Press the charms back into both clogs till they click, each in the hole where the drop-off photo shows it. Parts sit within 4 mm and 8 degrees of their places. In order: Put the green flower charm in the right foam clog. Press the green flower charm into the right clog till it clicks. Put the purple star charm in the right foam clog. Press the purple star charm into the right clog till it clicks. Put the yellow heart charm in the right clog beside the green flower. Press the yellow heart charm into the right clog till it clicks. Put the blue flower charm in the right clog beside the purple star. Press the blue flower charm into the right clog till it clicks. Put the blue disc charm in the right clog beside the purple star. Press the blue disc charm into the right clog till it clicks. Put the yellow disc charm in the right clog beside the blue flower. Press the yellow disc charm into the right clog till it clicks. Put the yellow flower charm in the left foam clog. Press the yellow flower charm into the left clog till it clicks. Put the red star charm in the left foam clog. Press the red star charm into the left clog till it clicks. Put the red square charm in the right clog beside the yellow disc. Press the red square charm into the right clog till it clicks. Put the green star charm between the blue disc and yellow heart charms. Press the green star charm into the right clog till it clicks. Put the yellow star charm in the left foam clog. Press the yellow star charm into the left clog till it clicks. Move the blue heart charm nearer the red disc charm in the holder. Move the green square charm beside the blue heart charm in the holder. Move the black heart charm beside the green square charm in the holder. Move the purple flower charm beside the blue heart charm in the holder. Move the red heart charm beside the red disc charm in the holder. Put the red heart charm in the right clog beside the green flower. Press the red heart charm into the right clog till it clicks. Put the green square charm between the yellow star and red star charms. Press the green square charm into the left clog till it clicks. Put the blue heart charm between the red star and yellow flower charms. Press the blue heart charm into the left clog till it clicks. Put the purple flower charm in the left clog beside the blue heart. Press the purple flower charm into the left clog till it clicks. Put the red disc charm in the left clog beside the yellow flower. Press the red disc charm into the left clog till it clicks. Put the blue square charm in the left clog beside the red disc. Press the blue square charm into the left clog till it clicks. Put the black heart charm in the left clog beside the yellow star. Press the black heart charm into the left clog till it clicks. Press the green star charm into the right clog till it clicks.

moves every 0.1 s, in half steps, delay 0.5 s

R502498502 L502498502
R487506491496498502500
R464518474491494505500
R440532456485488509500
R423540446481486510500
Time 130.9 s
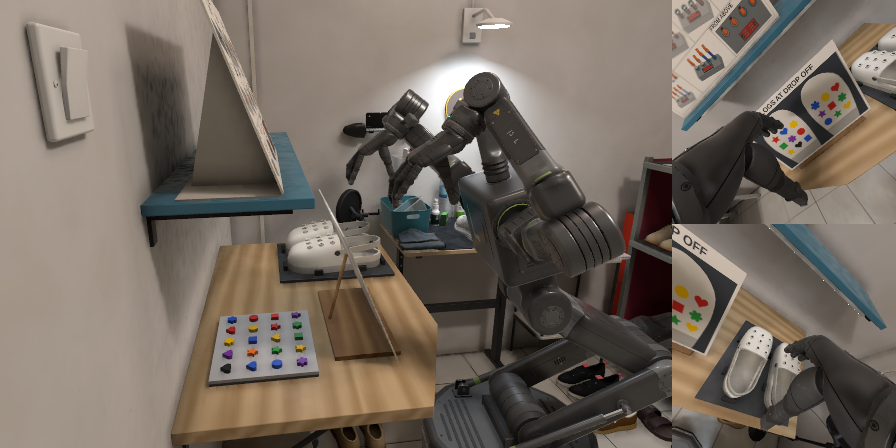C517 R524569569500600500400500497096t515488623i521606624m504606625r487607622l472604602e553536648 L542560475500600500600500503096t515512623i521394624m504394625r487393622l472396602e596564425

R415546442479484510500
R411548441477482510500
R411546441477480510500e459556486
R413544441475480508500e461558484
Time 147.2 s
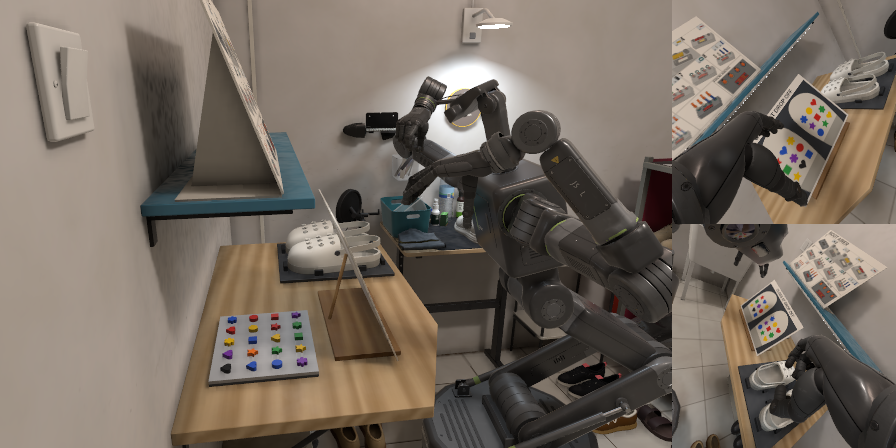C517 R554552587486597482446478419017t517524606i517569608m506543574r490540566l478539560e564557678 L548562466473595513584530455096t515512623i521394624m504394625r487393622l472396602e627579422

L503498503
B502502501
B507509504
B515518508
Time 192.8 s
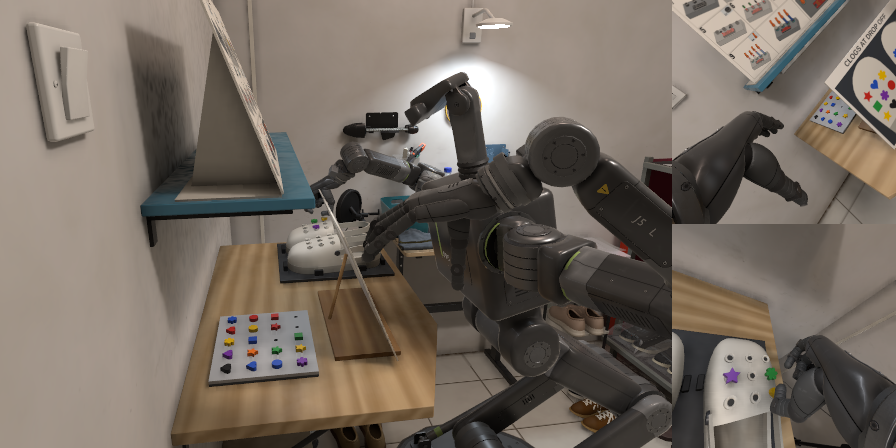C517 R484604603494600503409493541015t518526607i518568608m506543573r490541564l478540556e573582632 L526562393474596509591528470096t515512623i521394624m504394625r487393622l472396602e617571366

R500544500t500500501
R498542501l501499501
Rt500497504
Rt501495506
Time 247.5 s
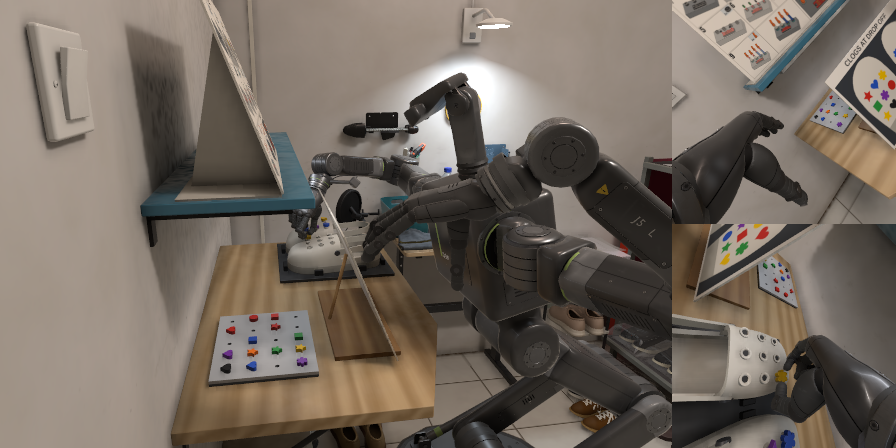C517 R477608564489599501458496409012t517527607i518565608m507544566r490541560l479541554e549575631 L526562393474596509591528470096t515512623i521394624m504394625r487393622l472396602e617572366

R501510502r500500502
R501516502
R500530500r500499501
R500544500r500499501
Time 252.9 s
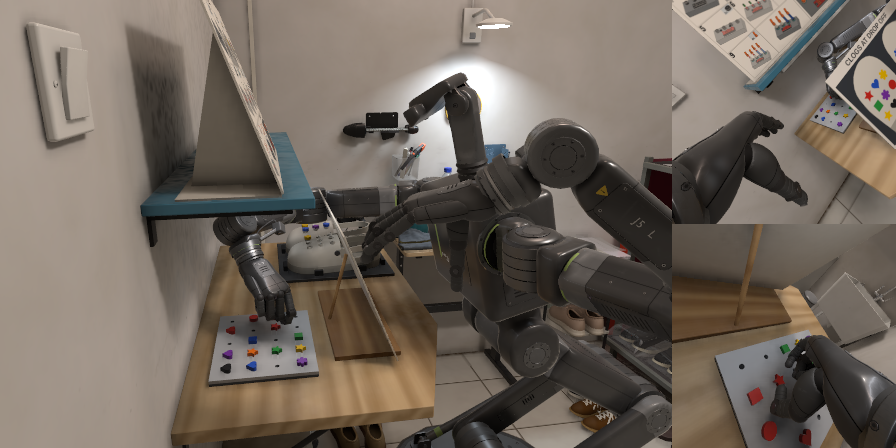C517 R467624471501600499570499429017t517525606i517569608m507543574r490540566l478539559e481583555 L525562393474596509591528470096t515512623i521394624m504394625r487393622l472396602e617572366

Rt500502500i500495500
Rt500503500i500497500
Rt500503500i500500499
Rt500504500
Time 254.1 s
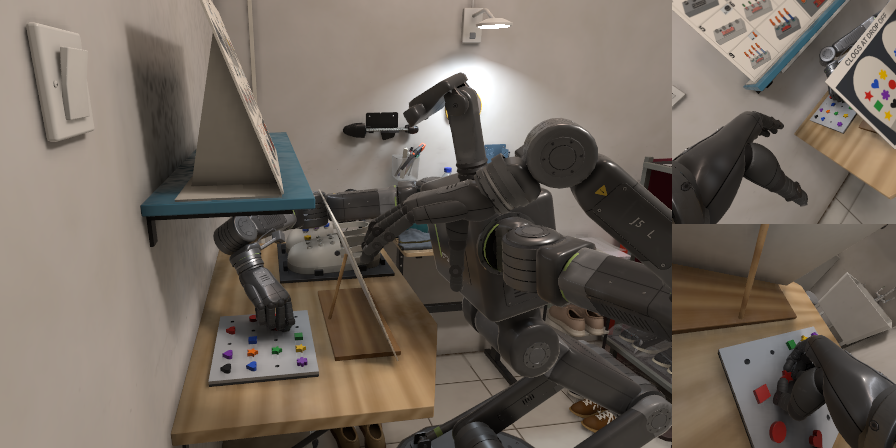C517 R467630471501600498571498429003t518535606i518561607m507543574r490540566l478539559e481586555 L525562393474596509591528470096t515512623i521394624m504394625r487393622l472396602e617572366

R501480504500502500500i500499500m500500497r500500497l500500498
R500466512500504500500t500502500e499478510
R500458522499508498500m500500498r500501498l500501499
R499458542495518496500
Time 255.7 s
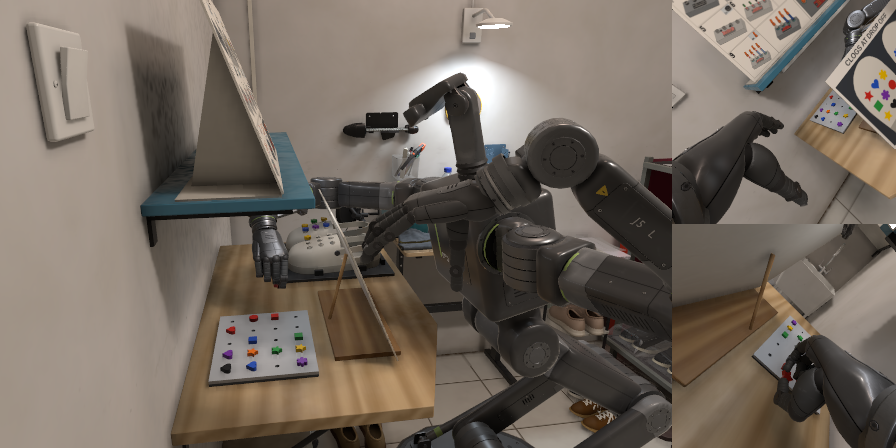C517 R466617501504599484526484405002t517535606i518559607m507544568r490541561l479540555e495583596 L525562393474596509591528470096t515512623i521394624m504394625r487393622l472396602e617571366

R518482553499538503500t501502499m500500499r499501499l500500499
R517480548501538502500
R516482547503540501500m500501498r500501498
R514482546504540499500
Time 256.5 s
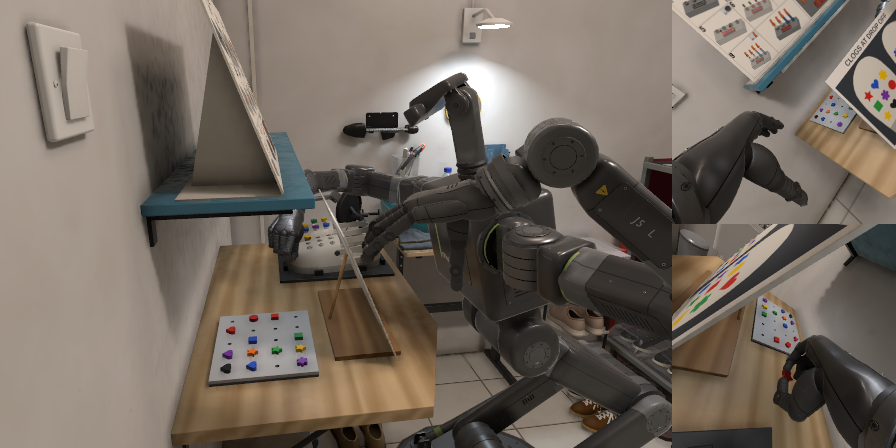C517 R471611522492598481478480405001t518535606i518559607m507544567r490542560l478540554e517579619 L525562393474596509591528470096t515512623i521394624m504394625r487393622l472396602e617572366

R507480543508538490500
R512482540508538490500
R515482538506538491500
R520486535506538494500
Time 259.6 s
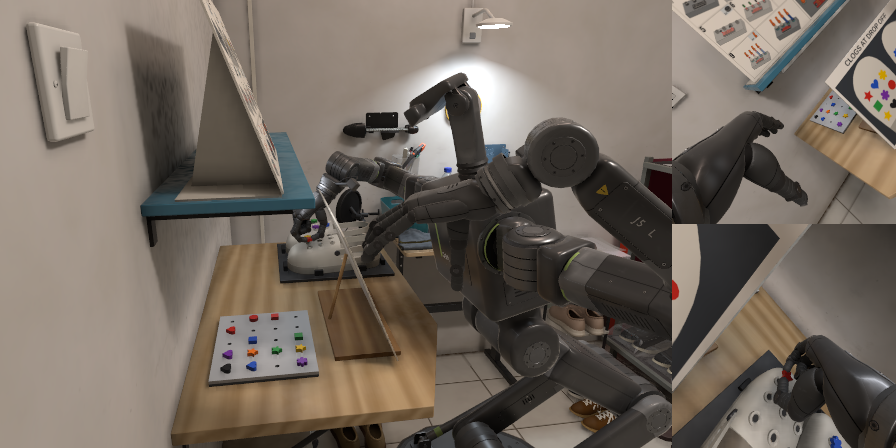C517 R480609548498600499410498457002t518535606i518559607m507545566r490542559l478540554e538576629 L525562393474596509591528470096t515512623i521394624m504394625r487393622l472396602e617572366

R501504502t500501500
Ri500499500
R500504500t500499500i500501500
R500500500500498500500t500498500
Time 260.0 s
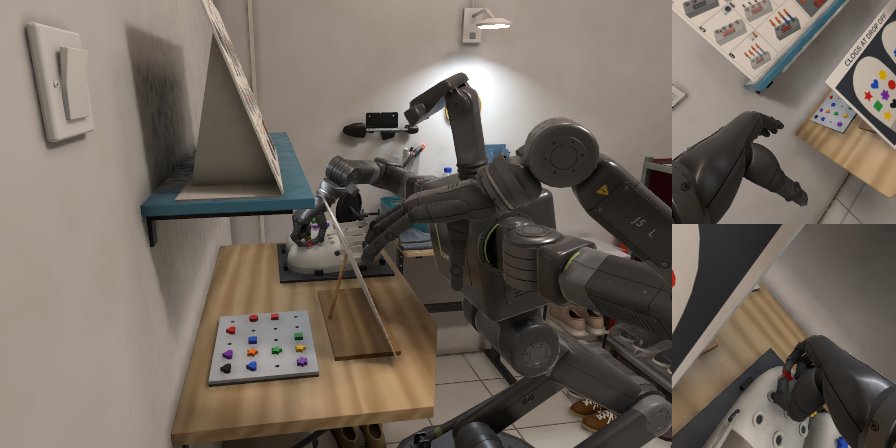C517 R480611548498600499410498457002t518535605i518559607m507545566r490542559l478540554e539577629 L525562393474596509591528470096t515512623i521394624m504394625r487393622l472396602e617572366

R500486500499488503500t500497500i500502499
R497470499496478505500t500496501i500503500
R485472491496472508500t500494501i499506500m500500501r500500501l500500501
R474484482496472508500t500494501m500499504r500500502l500500502
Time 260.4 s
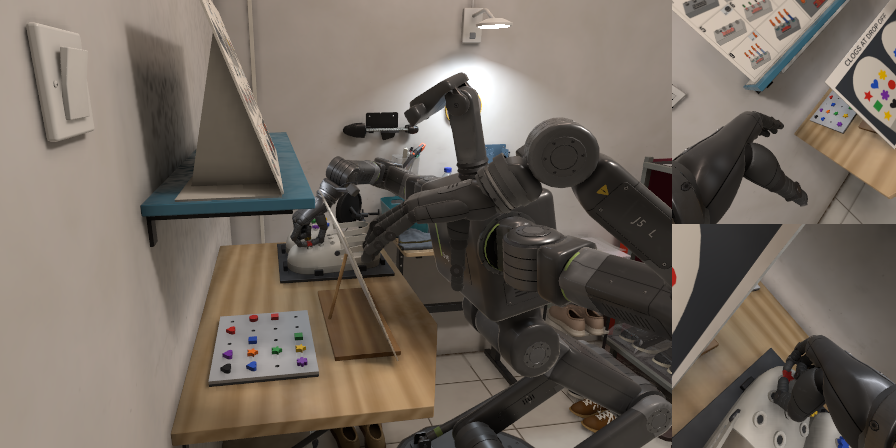C517 R480611548498600499410498457001t518536605i518560607m507545566r490542559l478540554e539577629 L525562393474596509591528470096t515512623i521394624m504394625r487393622l472396602e617572366

R477498484498482504500m500499505l500500503
R490504492498492501500m500500505r500500502
R499508498i500501501m499500504r500500502
R501508502l500500502
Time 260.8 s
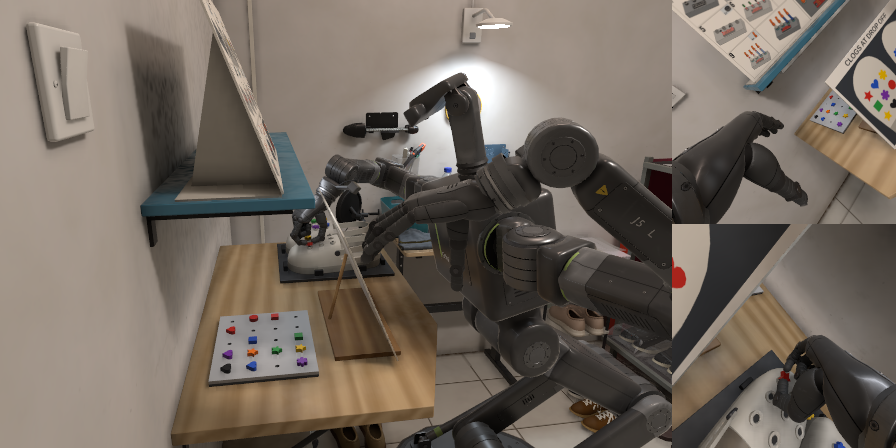C517 R480608548496600497414495448007t518532606i518562607m507545566r490542559l478540554e540576629 L525562393474596509591528470096t515512623i521394624m504394625r487393622l472396602e617572366

R501510502r500500502
R500514500m500500501
R500528500r500500502l501499501
R500544500t500499501r500499501
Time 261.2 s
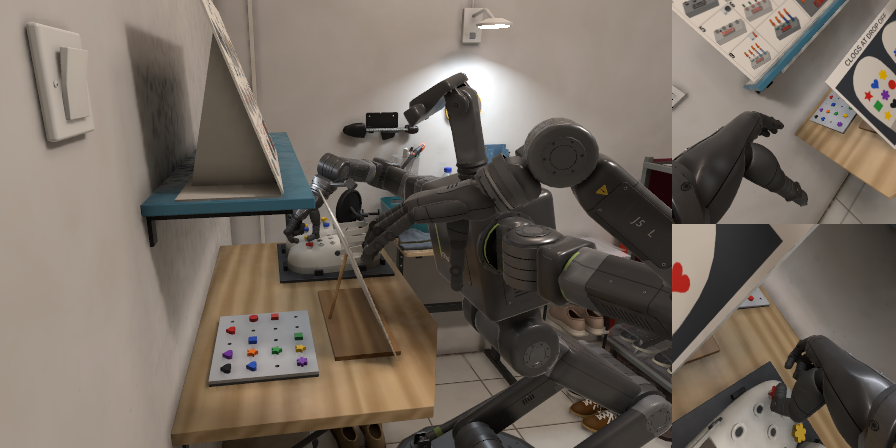C517 R476607545494600496421493439013t518527606i517567607m507544571r490542561l478540557e538577629 L525562393474596509591528470096t515512623i521394624m504394625r487393622l472396602e617572366

R500542500t500498503
R496538501r500499501
Rt502495506
Rt502494507r500499501
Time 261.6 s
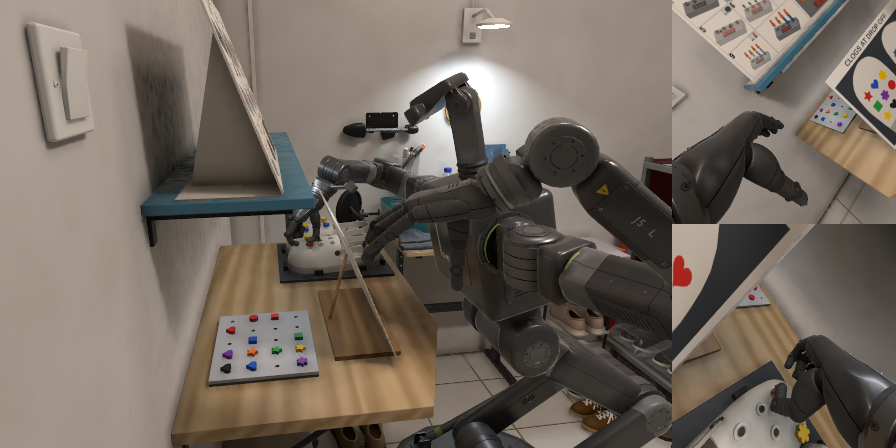C517 R476609545493600495421492439013t517528605i517567608m506543574r490542564l478540559e538577629 L526562393473596509591528470096t515512623i521394624m504394625r487393622l472396602e617571366

Rt502494508
R496524501t501489509i499503500
R496502501t501488509
R496486498497498499500t502487509
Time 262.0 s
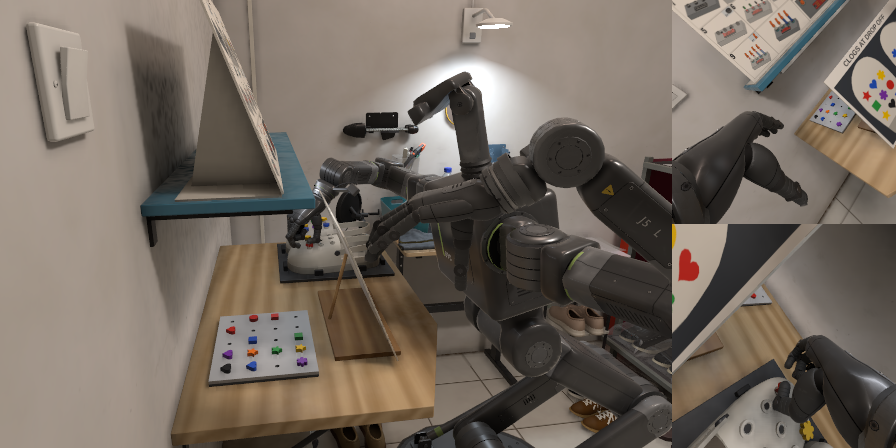C517 R477610545493600496421492439011t516530601i517567608m506543574r490541565l479539559e538577629 L526562393473596509591528470096t515512623i521394624m504394625r487393622l472396602e617571366

R497474492495492503500t502488508
R497472481493482507500
R493480467491474508500t500499500
R489494457488468508500t499506496e477494494
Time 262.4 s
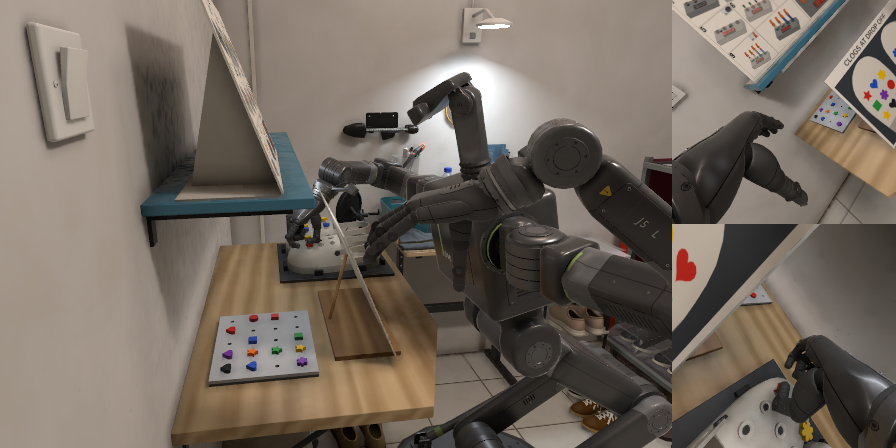C517 R477610545494600496421493439013t516528602i517568608m506543574r490540566l479539559e538577629 L526562393473596509591528470096t515512623i521394624m504394625r487393622l472396602e617571366

R485504455487466506500t499507495
R480508455487464506500
R480514455489462505500t499503498
R480516455491462504500
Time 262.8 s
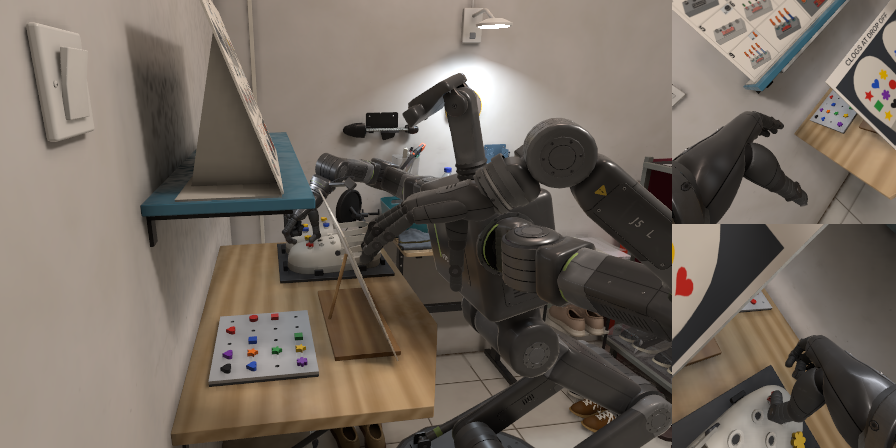C517 R475605542493599493426490433027t518515612i517570608m506544574r490540566l479539559e535577628 L525562393473596509591528470096t515512623i521394624m504394625r487393622l472396602e617572366

R480518455491462501500
R476520453493462497500
R475522452495462496500
R474524445498462497500
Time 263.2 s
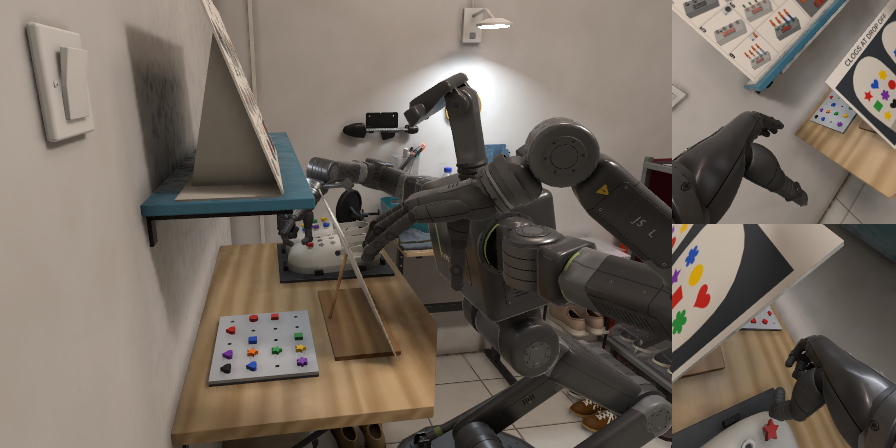C517 R473606534491598484442482421021t517521607i517570608m506544574r490540566l479539559e531576626 L525562393473596509591528470096t515512623i521394624m504394625r487393622l472396602e617572366

R476528442501462497500
R478528431503462498500e420510428
R482528418509464499500
R490526404514468503500
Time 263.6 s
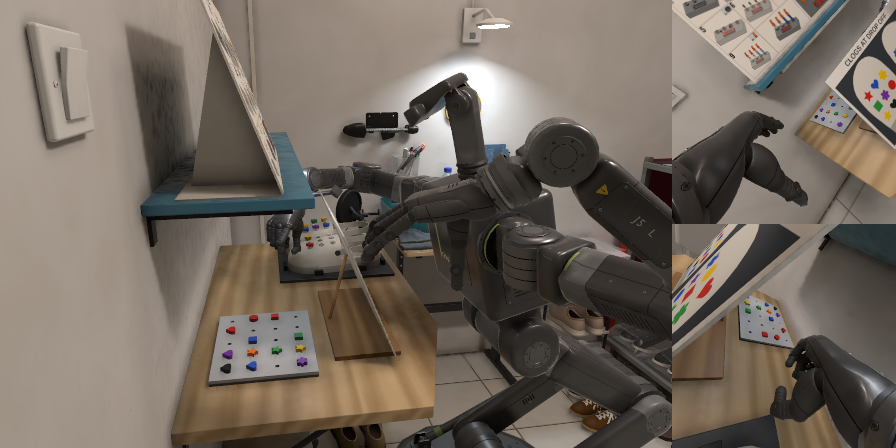C517 R468610523497597476468477408019t516523606i517570608m506544574r490540566l479539559e517579619 L525562393474596509591528470096t515512623i521394624m504394625r487393622l472396602e617572366

R499522396519474507500
R508518399518480510500e437484400
R511514411518484512500
R511514433514490510500
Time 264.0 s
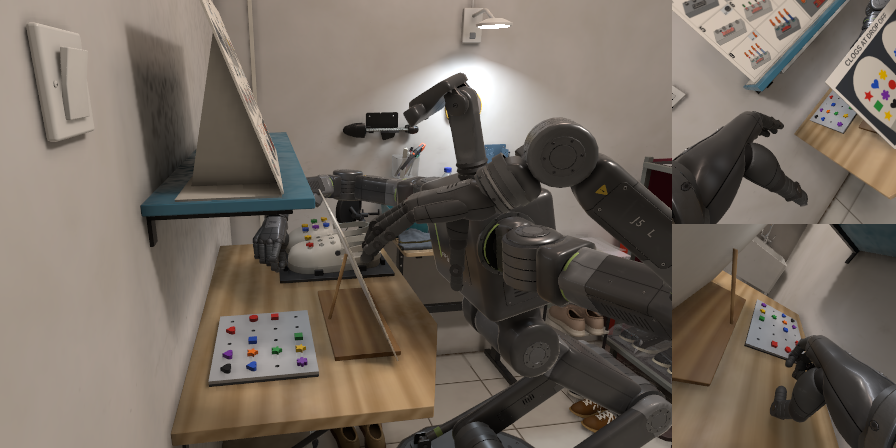C517 R464615512505597477489478403019t516523606i517570608m506544574r490540566l479539559e506582609 L525562393474596509591528470096t515512623i521394624m504394625r487393622l472396602e617572366

R508518454510494508500
R505518475505498504500
hold
hold
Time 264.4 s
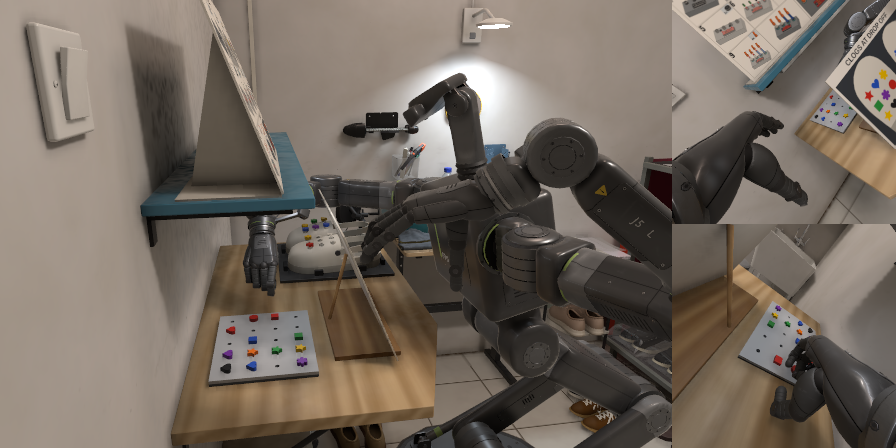C517 R463620492506599490510489401019t516523606i517570608m506544574r490540566l479539559e490581589 L525562393474596509591528470096t515512623i521394624m504394625r487393622l472396602e617572366

hold
hold
hold
hold
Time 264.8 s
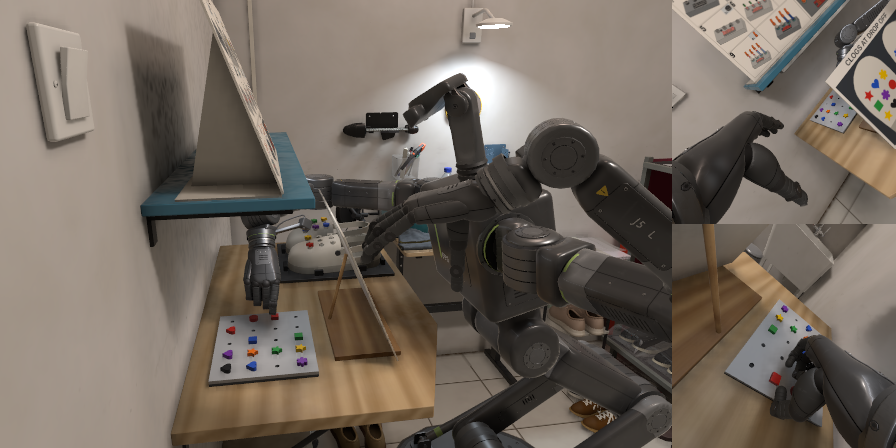C517 R464624482501600498515498401019t516523606i517570608m506544574r490540566l479539559e485579578 L525562393474596509591528470096t515512623i521394624m504394625r487393622l472396602e617572366

hold
R502498503
hold
R502498503
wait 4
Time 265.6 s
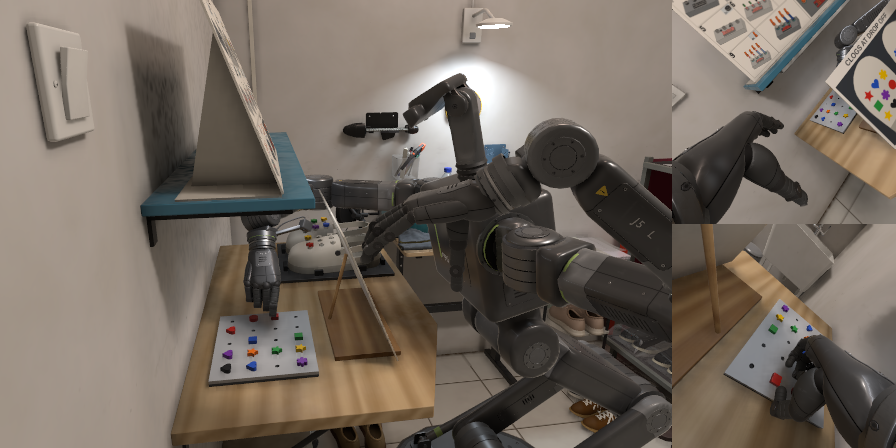C517 R464624482501600498515498401019t516523606i517570608m506544574r490540566l479539559e485579578 L525562393474596509591528470096t515512623i521394624m504394625r487393622l472396602e617572366

hold
R502516503t501504500i501495500
R502532503501500502500
R502532503i501495500
R501514502t500502500i500494500
Rt500502500
Rt500502500i500495500
Rt501503500i501495500
Rt501504500i501495500
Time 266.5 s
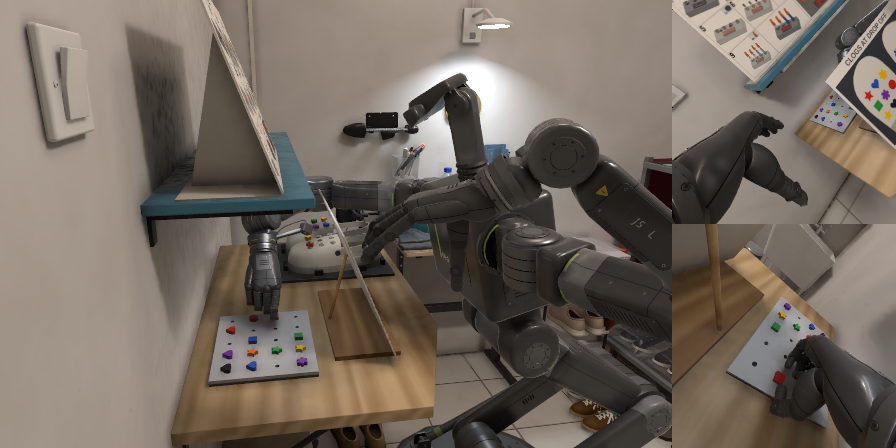C517 R464629482500600498515498401014t517526606i518566608m506544574r490540566l479539559e486582579 L525562393474596509591528470096t515512623i521394624m504394625r487393622l472396602e617572366

Rt500504500i500495500
Rt500500499i500499499
Rt500502498i500497498m500500498r500501498l500500498
Rm500500497r500500497
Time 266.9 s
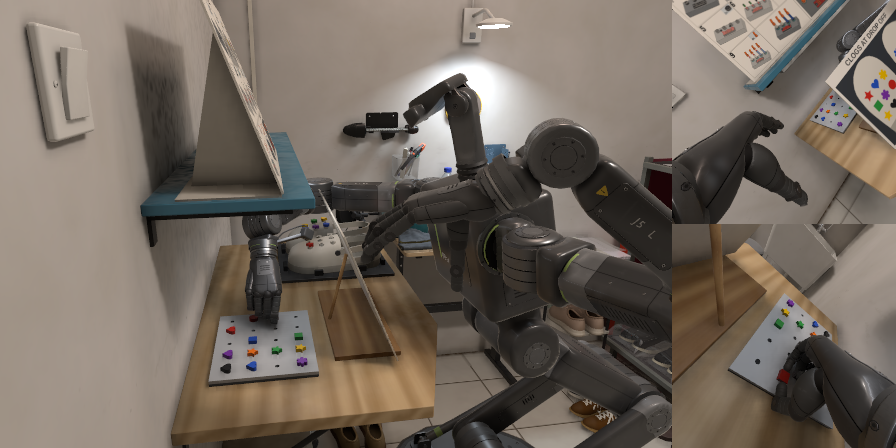C517 R464629482500600498515498401009t517529606i518561608m506543574r490540566l479539559e486582578 L525562393474596509591528470096t515512623i521394624m504394625r487393622l472396602e617572366

Rt500503499m500500497l500500497
Ri501496499m500500497r500500497
Rm500500497r500500497l501501498
Rm500500497l501501498
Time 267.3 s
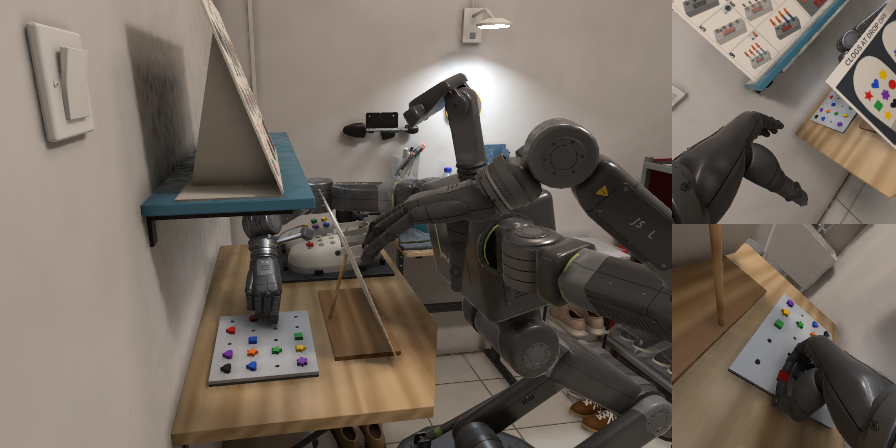C517 R464629482500600498515498401006t517530606i518559608m506543574r490540566l479539559e486582578 L525562393474596509591528470096t515512623i521394624m504394625r487393622l472396602e617572366

R501492502m500500497r499501498l500501498
R502484503
R499468510499500498500
R496458524496502498500e508480519
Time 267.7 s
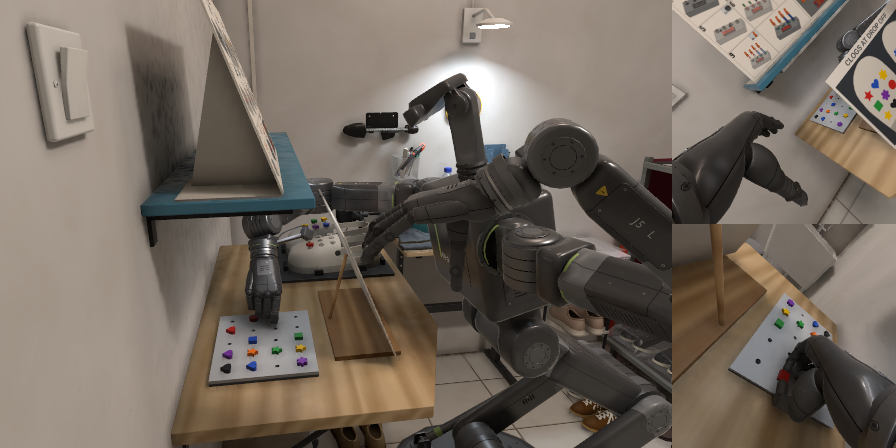C517 R464630482500600498515498401005t518532606i518560608m506544570r491540562l479539556e486582579 L525562393474596509591528470096t515512623i521394624m504394625r487393622l472396602e617572366

R492460553493506493500e521488546
R490470583489510490500e533500572
R491480606488518489500e549510592
R495484613486524490500e561510601
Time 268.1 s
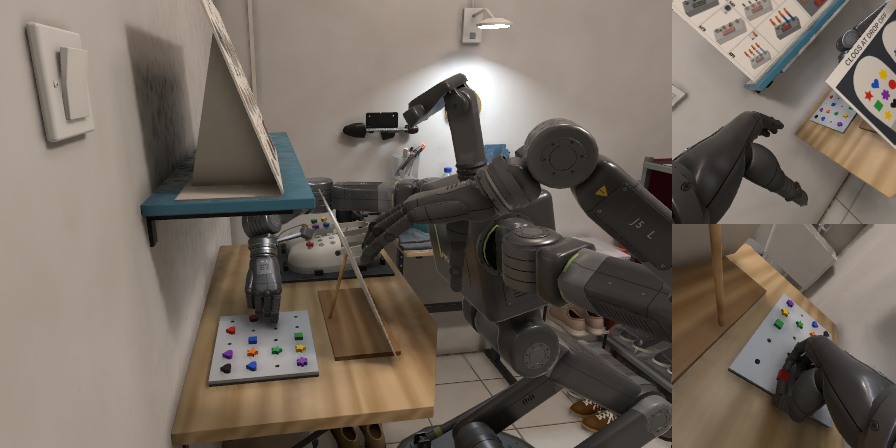C517 R464628482500600498515498401005t518532606i519560608m506544567r490541560l478541554e486581579 L525562393474596509591528470096t515512623i521394624m504394625r487393622l472396602e617572366

R504480605489530495500e572500599
R514480591492534498500
R522476574497538502500
R525478560499538503500
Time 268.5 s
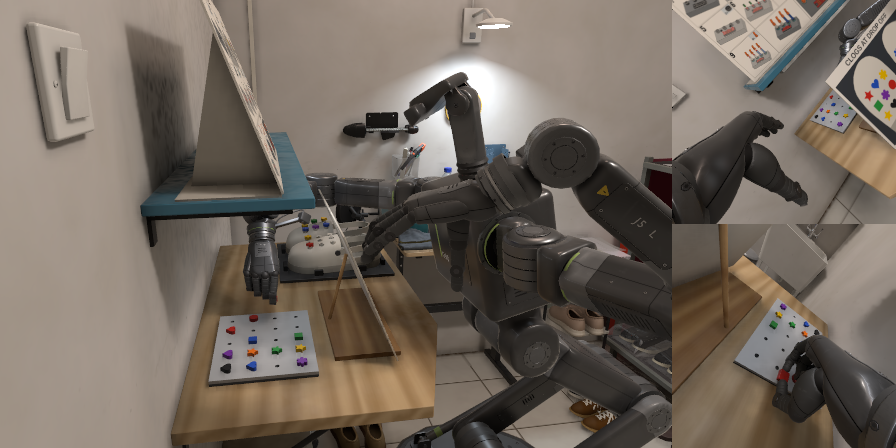C517 R463621494505600493510492401005t518532606i519560608m506544567r490541560l478541554e492580592 L525562393474596509591528470096t515512623i521394624m504394625r487393622l472396602e617572366

R527476549503538505500
R527478542505538504500
R526476540506538506500
R525474541508538504500
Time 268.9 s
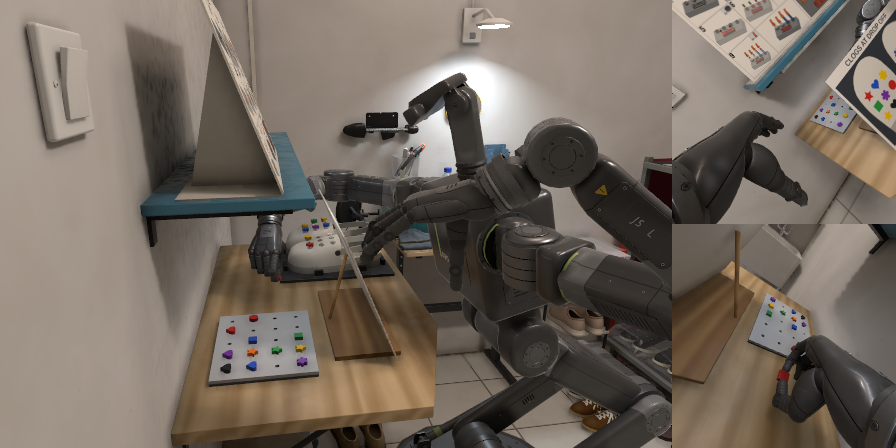C517 R464617514505599484488485402005t518532606i519560608m506544567r490541560l478541554e507579610 L525562393474596509591528470096t515512623i521394624m504394625r487393622l472396602e617571366

R524472547508538502500
R521472551509538499500
R518472557511538498500
R515472562511538495500
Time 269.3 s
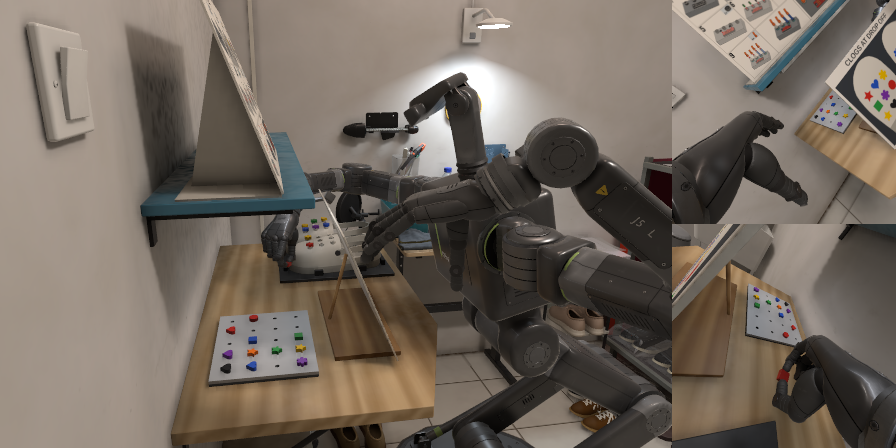C517 R469613523498599486462486408005t518532606i519560608m506544567r490541560l478541554e519577620 L525562393474596509591528470096t515512623i521394624m504394625r487393622l472396602e617571366

R513474571510538493500
R512474581508538495500
R513476592507538496500
R513478599506538494500
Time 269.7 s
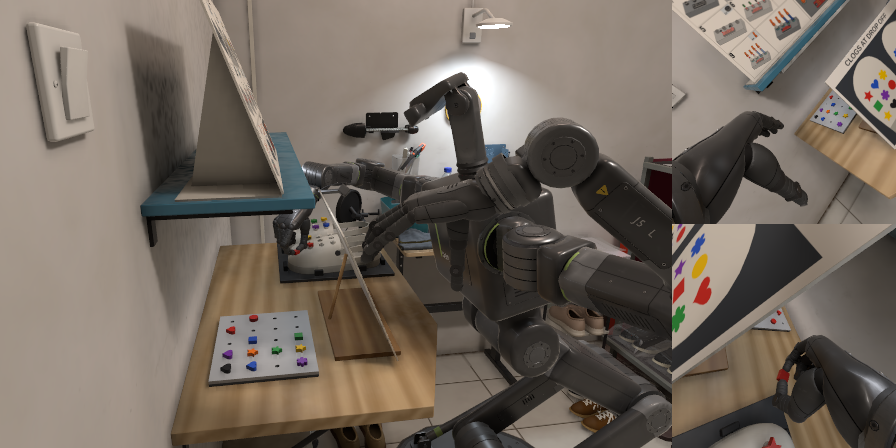C517 R473608533494600493439490421005t518532606i519560608m506544567r490541560l478541554e528575625 L525562393474596509591528470096t515512623i521394624m504394625r487393622l472396602e617571366

R514482608504538495500
R514486613501538497500e583520520
R515490614499536498500e585526513
R516492609497532499500
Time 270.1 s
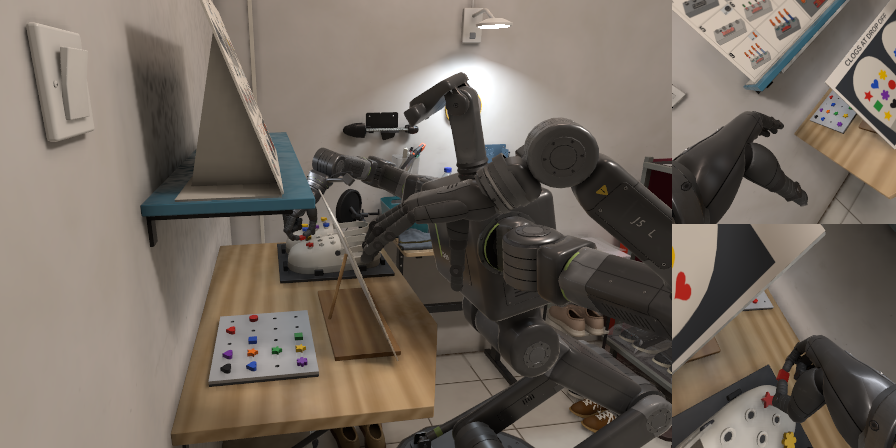C517 R476603549496600500420497440005t518532606i519560608m506544567r490541560l478541554e538575629 L525562393474596509591528470096t515512623i521394624m504394625r487393622l472396602e617571366

R514496598498528501500
R512500583498524501500
R510506563498518501500
R507510543498512501500
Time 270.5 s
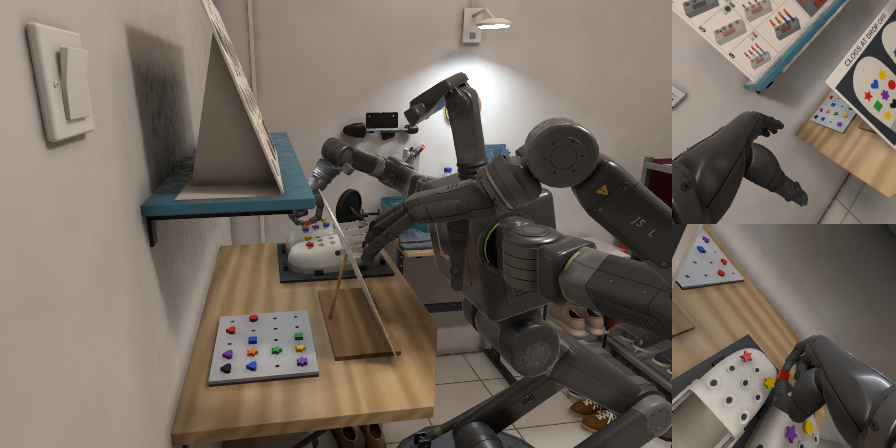C517 R478600570499600502407500463005t518532606i519560608m506544567r490541560l478541554e554579632 L525562393474596509591528470096t515512623i521394624m504394625r487393622l472396602e617572366

R503508522500506500500
hold
hold
hold
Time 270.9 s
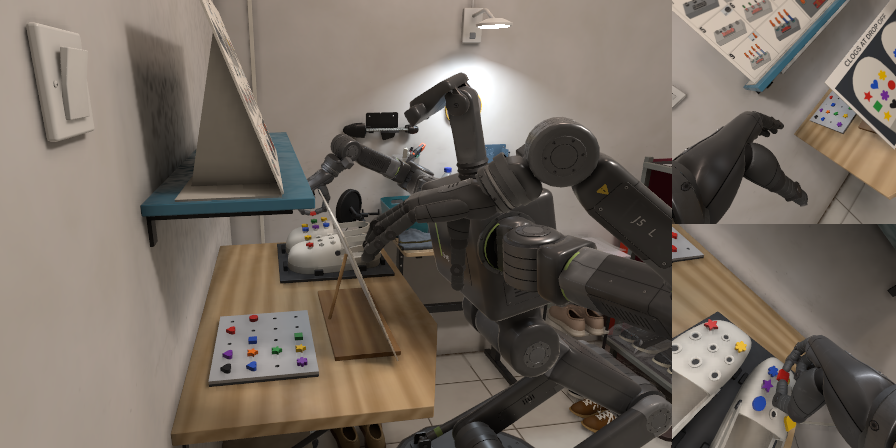C517 R481599588499600500402499479005t518532606i519560608m506544567r490541560l478541554e565582632 L526562393473596509591528470096t515512623i521394624m504394625r487393622l472396602e617572366

hold
hold
R498498497
hold
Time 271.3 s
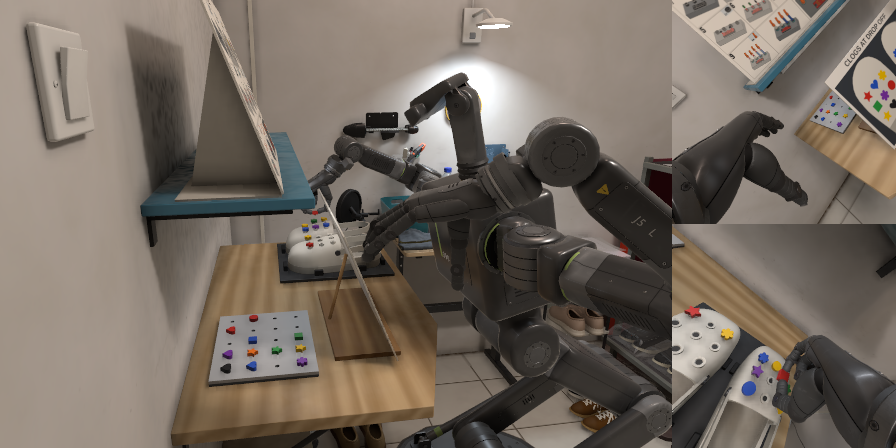C517 R482601594499600500401499485005t518532606i519560608m506544567r490541560l478541554e570583632 L526562393474596509591528470096t515512623i521394624m504394625r487393622l472396602e617572366

Rt500501500i500495497r500501499
hold
hold
hold
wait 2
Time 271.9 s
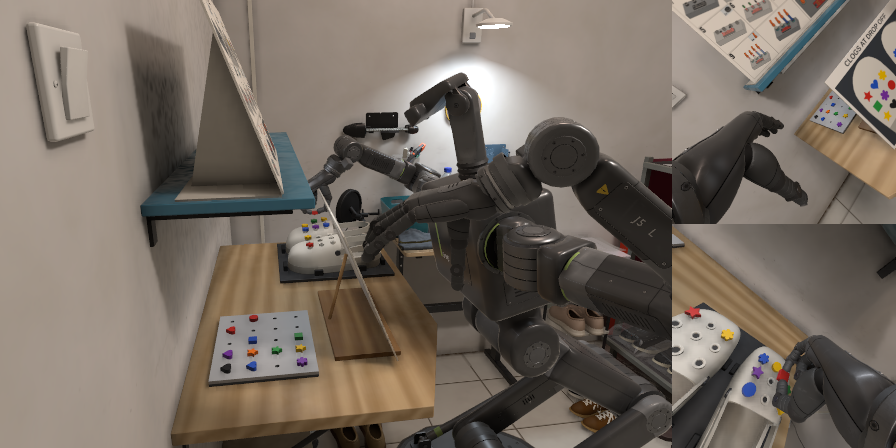C517 R482601593499600500401499485005t518532606i519560608m506544567r490541560l478541554e570582632 L526562393474596509591528470096t515512623i521394624m504394625r487393622l472396602e617572366

R500520500500504500500
R500540500499508503500e519508497
R500540500e517508496
R500524500
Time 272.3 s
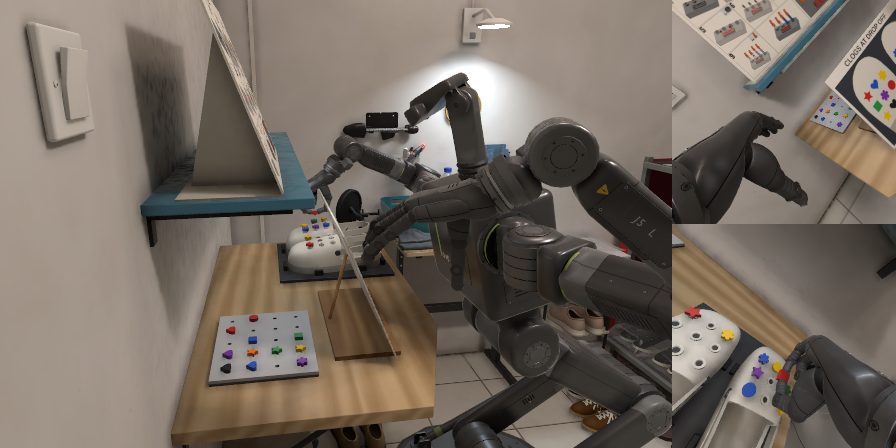C517 R482601593499600500401499485005t518532607i518559608m506544567r490542559l478541554e570582632 L526562393474596509591528470096t515512623i521394624m504394625r487393622l472396602e617572366

R500516500
R500512500
hold
hold
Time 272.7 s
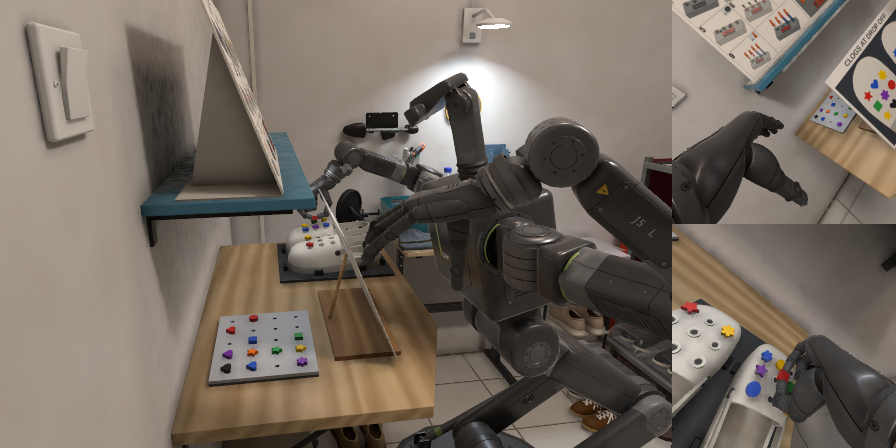C517 R482606593498600500401497488005t518532607i518559608m506544567r490542559l478541554e572584632 L526562393474596509591528470096t515512623i521394624m504394625r487393622l472396602e617572366

hold
hold
hold
R498504501t500500499i501498499
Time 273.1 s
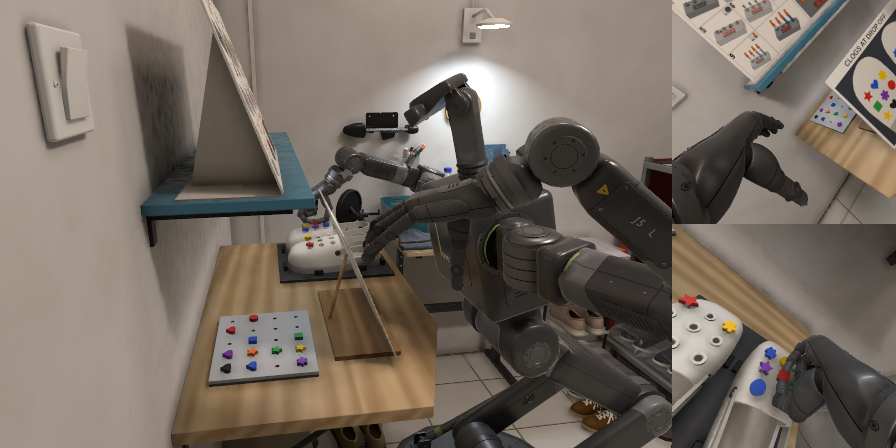C517 R482609593497600500401497488005t518532607i518560608m506544567r490542559l478541554e573584632 L526562393473596509591528470096t515512623i521394624m504394625r487393622l472396602e617572366

Rt500500499i500499500
R498504501t500499500i500501500
R500500500t500498501i500502500
R500486500499500503500t500497501i500502500
R496472498499500506500t500496501i500503500
R480472494500500507500t499495500i499506500m500500503r500500502l500500502
